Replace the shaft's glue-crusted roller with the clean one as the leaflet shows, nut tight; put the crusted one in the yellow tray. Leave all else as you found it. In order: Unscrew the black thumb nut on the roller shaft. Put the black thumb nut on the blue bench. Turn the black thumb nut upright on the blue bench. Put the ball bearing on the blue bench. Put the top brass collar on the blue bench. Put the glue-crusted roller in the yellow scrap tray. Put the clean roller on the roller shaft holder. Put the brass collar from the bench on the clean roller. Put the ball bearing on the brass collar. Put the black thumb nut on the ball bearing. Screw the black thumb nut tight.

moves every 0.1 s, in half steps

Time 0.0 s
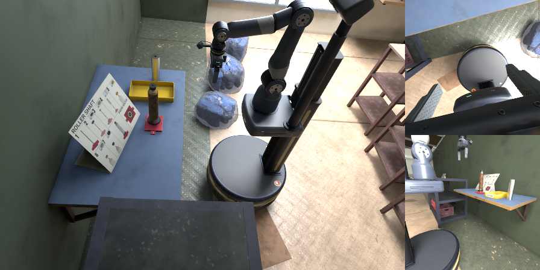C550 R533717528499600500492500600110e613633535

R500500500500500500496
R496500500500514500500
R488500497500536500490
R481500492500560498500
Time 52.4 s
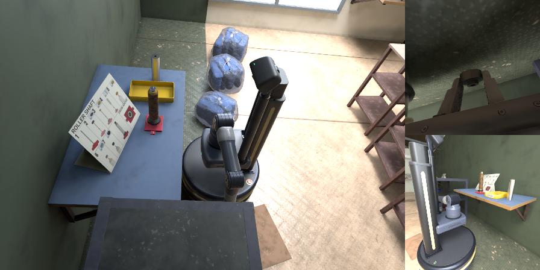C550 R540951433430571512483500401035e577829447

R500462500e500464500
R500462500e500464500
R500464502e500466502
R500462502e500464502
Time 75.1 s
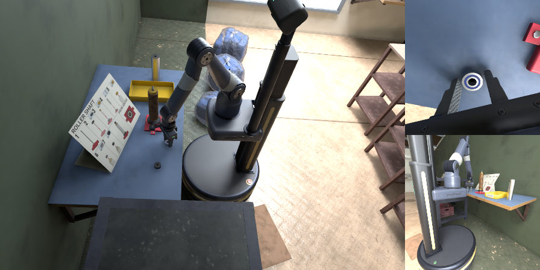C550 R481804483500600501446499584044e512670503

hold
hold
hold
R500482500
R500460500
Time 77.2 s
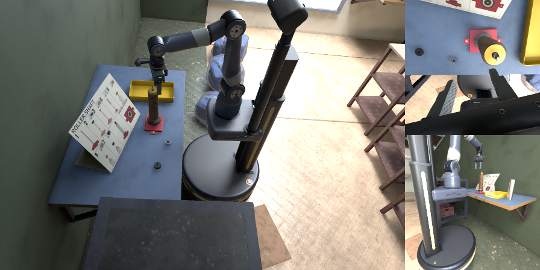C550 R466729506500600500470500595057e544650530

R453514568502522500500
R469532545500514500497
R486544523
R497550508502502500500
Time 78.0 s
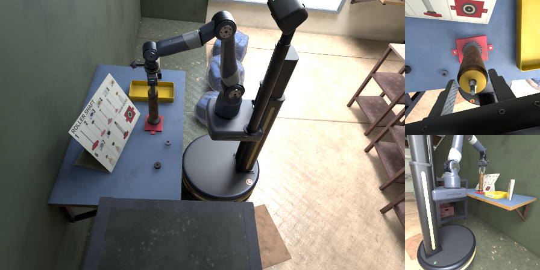C550 R458742516501600501481500598054e535652530

hold
R502498500500500502460
R502500500500500502460
R502500500500500500460
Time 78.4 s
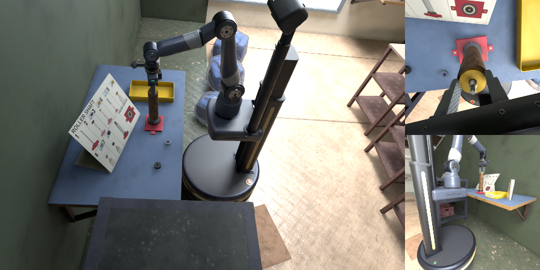C550 R459742516500600501481499598041e536652530

R502498500498500500460
R502498502498500500490
R502498502500500500490
R500498500500500500490
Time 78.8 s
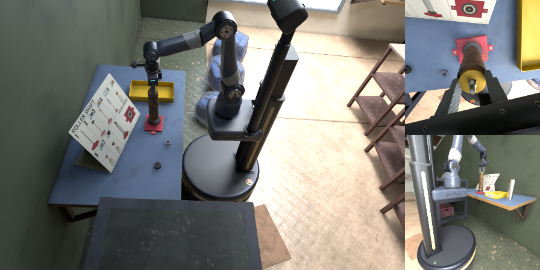C550 R459742516500600500481500598040e536652530

hold
hold
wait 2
R502482502
R502464502
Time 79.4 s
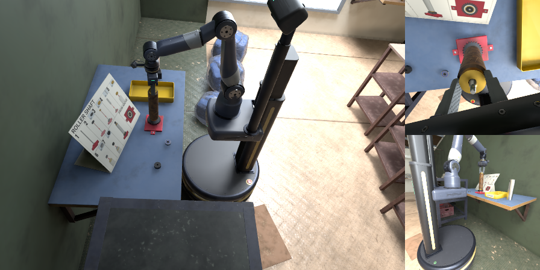C550 R458741516500600500481500598040e536652530

R502444500
R498434498
R494438483500496500500
R487454465500492500500
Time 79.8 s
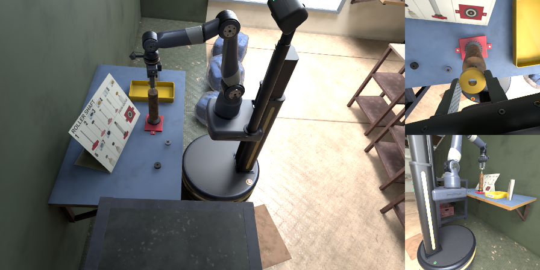C550 R458728515500600500480500598040e539651531

R478482436500486500500
R470512417500480500500
R468542413500480500500
R472564421500484500500
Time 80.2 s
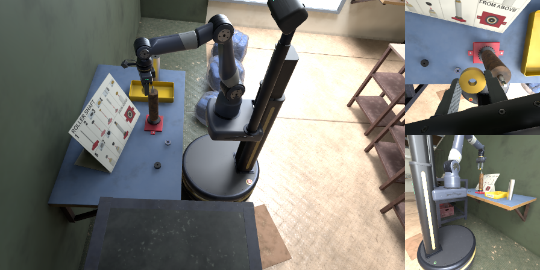C550 R452730498500600501468499595040e530655524

R478580438498488500500
R483594450498490500500
R487602465500492502500
R490604475
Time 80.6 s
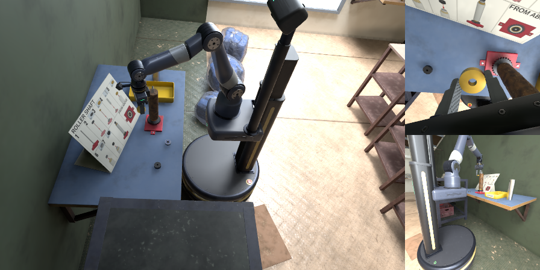C550 R447750486500600501460499592040e520661517

R494608483498498500500
R497608490498498500500
R499606494
R500608496500498502500
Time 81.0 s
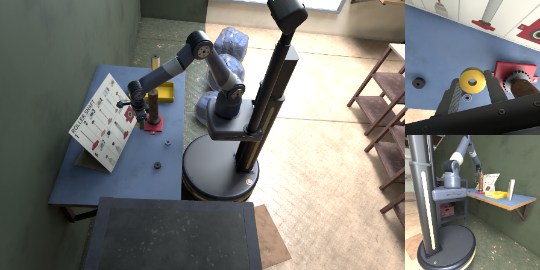C550 R446774483501600500459500591040e510668512

R502608500
R502602502
R502586502
R502566502
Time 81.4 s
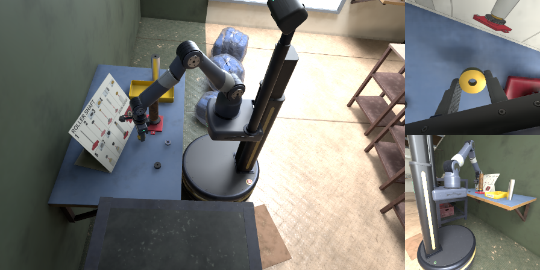C550 R446795483500600500458500591040e500678507

R502544502
R502524502
R502510502
R502504502500500500513
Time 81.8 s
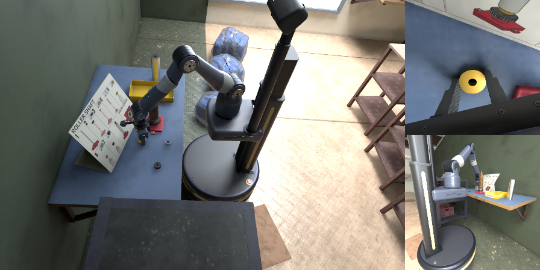C550 R446804483500600500458500591040e497682506

hold
hold
hold
hold
hold
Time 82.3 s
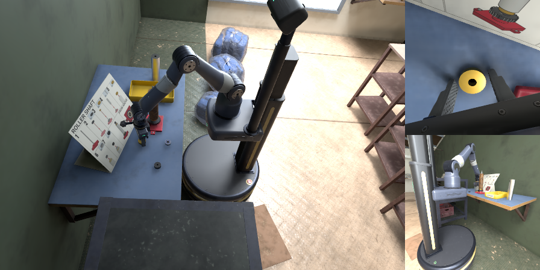C550 R446804483500600500458500591053e497682506

R500482500498504504504
R500462500497510508511
R500436502495518514500
R500420504494524518505
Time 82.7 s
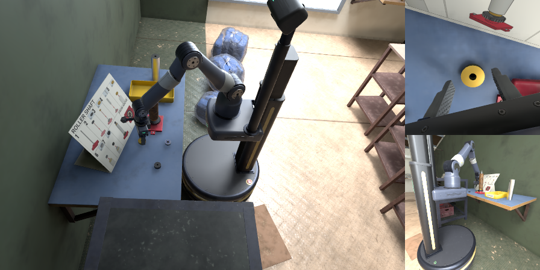C550 R446797483494600498466500594064e502676508

R501416506494526522500
R503424506494528522505
R507434509496528522500
R509442511498528522504
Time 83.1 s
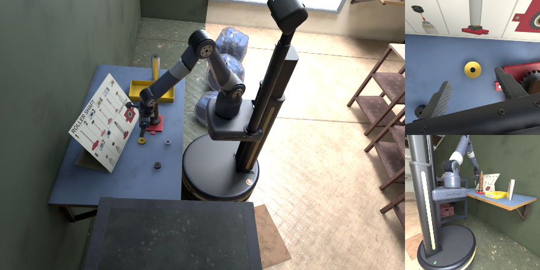C550 R446782484480598497484500599074e515665512

R509450513498528522500
R509454515500530524500
R512460517502530524500
R514466517502528522505
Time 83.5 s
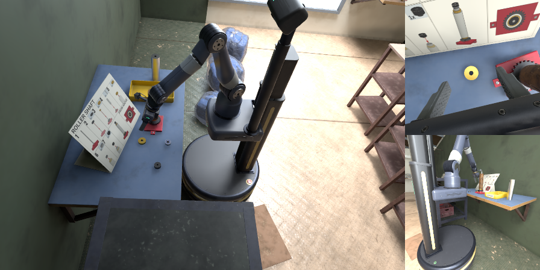C550 R448770487461592504508500600078e525658515

R514472519504528522500
R514476521504528522500
R516480522506528521500
R518484524508530521500
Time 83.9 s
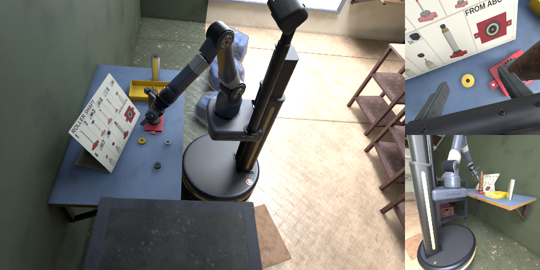C550 R452765491448584516529499596083e532656515

R520488524508532523500
R522490524508530521503
R524494526510530521500
R524498526512530519500
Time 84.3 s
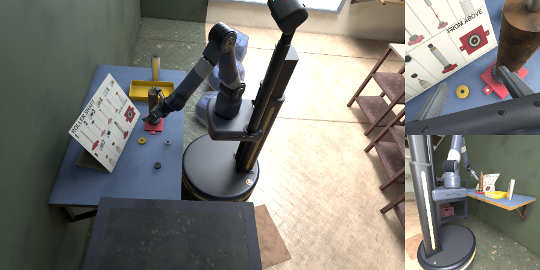C550 R456763496441573534550500587086e534656511

R526500527512530519500
R527502529514530519500
R527504529516530518500
R528504527515530515500
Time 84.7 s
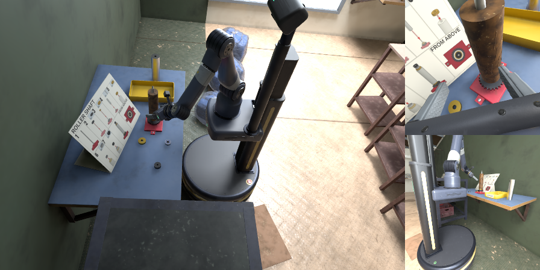C550 R462763502442560555568500573086e531659504

R526502525515526513500
R524502522513522511500
R513502513507514507500
hold
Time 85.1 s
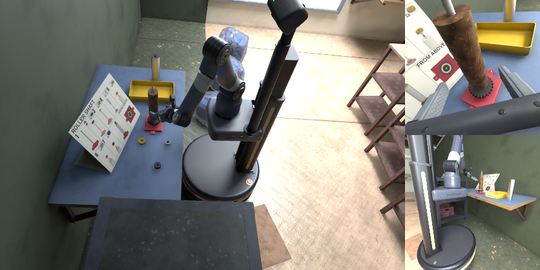C550 R466764506447550568579500561086e528663499

R502498502
hold
R500500504500500500497
R490502515
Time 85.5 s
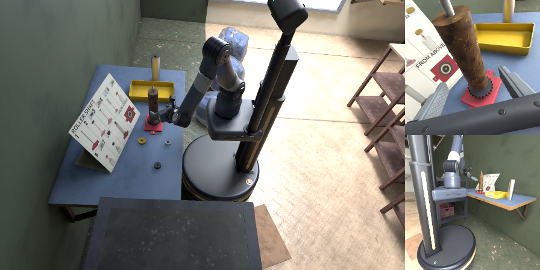C550 R467764506447550569579500561085e528663498

R479504528500500500495
R470508543
R463510551
R467508545
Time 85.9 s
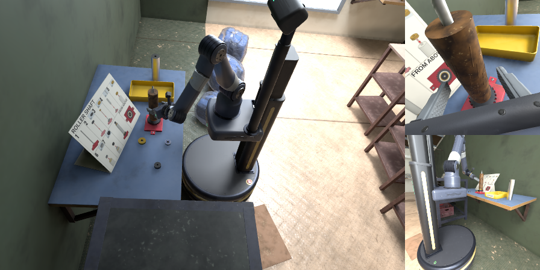C550 R461765513447550569579500561080e523664502

R477506534
R488502519
R497500506500500500497
R500498500
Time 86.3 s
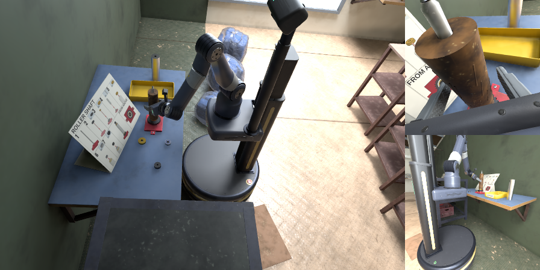C550 R457767519447550569579500561080e521664504

R500498500500500500460
R502498502500500500460
R502500502500500500460
R502500502500500500460
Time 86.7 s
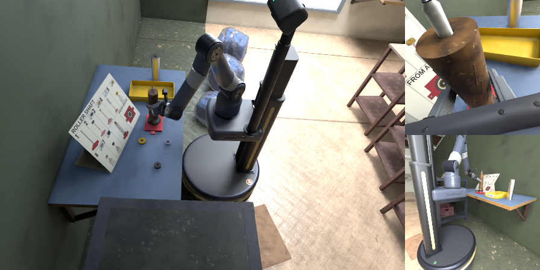C550 R457766519447550569579500561051e521664504

R500500502500500500460
R500500502500500500490
R500500502500500500490
R502500502500500500490
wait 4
R500482502
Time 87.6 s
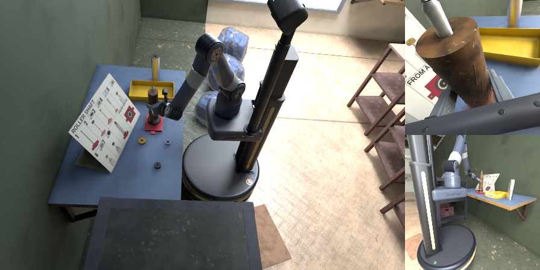C550 R457766518447550569579500561051e521664504

R500462502
R500430502
R500408500
R502392498
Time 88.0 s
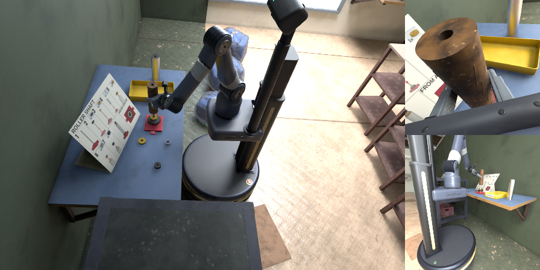C550 R457752519448551569579499561051e529658510

R502392500
R500394500
R500396500
R500396500
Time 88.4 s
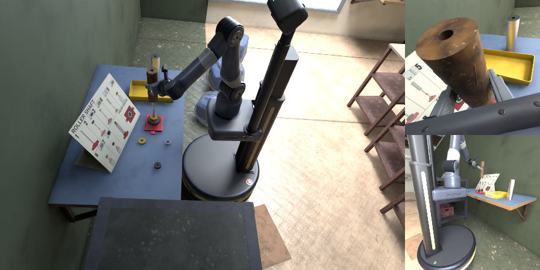C550 R457730518448550569579499561051e541652519

R500396500500500502500
R500398500
R500398502
R499406510498500500500
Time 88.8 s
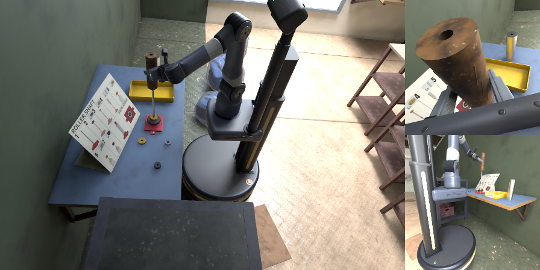C550 R457708519448551569579499561051e550650526

R496420522496500498500
R489452551489498493500
R484482579479496486500
R483502593476496482500
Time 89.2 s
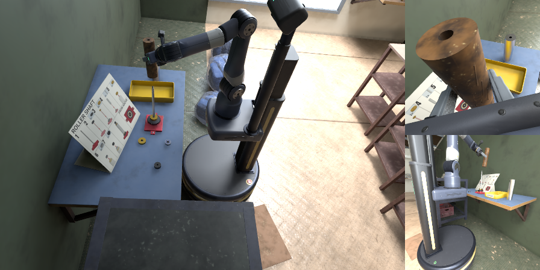C550 R454701529451561563579499562051e556648532

R481510593474494479500
R481520589474490479500
R484526579476488480500
R487532573476488480500
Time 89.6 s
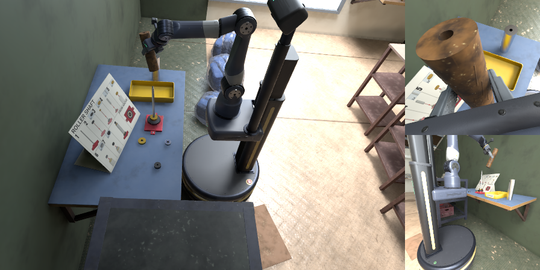C550 R450707550461581543573499568051e557648534

R488536565476486480500
R490540559478484478500
R493546554478482478500
R493550548480482478500
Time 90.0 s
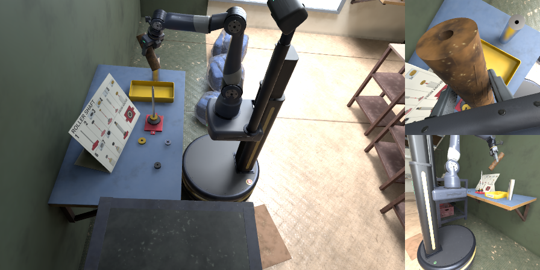C550 R447718563472593523564500577051e548649537

R496552542482482478500
R498556536484480476500
R499558534484478474500
R499558528486478477500
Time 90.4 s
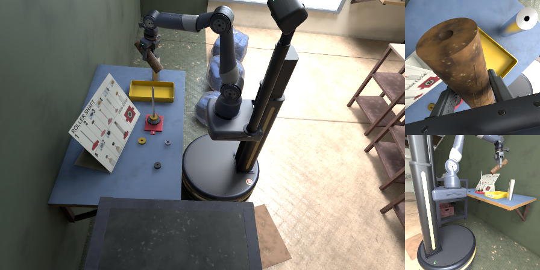C550 R446732571488599508551499586051e534653543

R502564524486478475500
R504566520486478475500
R504566520488478475500
R504570517490478475500
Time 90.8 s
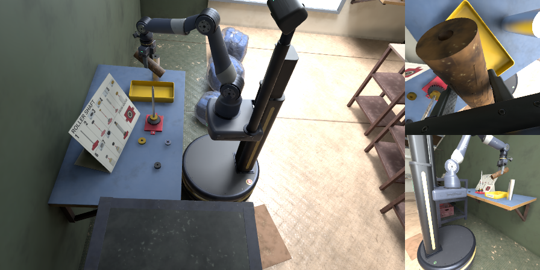C550 R446748575507600498535499594051e519660550

R507574515491476473500
R507572511493476473500
R507572509494476475500
R508576505495476473500
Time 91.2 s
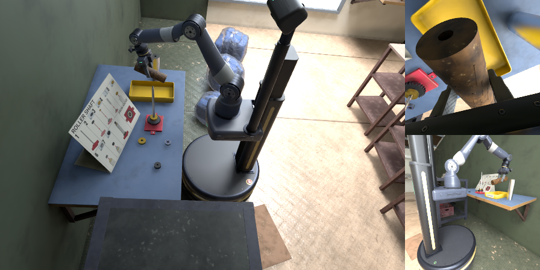C550 R447766578528596496517500599051e505671555

R508578505497476474500
R508580505499476474500
R508578503498476476500
R506558501500482480500
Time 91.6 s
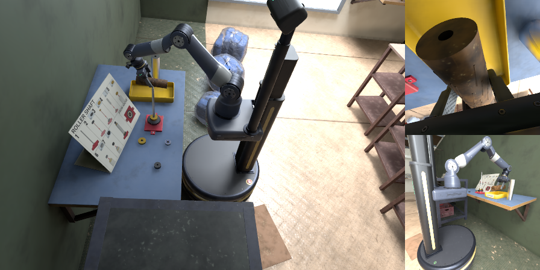C550 R449785579546589501498500600051e491686557

R504536500499488486500
R502512500501494494500
R502498500500498498500
hold
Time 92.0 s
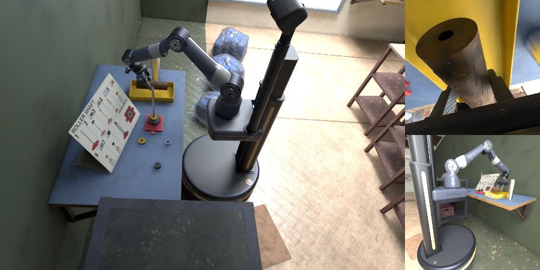C550 R449789579550587503494500600051e488691557

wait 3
R500492498500500498500
R500492496
hold
hold
